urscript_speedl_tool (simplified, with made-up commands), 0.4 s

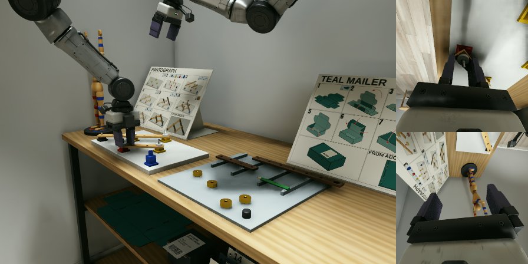R -128 -60 1193, -35 93 13, -50 -6 -86, 94. L -242 284 969, 0 100 0, 76 0 65, 30. Camera 336, 0 25 97, 100 1 0

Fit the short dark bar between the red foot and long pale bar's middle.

right: speedl(in_tool([0.000, 0.000, 0.000, 0.00, 0.00, 0.00]), a=5)
right: rq_move(0)
left: speedl(in_tool([-0.007, 0.004, -0.023, 0.00, 0.00, 0.00]), a=5)
left: rq_move(173)
